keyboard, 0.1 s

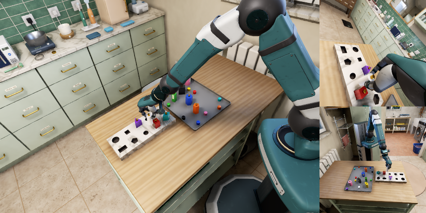R -109 653 579, 2 100 4, -93 1 37, 10, tips 16 28 124, 16 64 125, 6 44 66. Base. Camera 1550, -6 72 70, 100 9 0

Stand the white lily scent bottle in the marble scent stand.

> a6 f10 s4 q1 x10
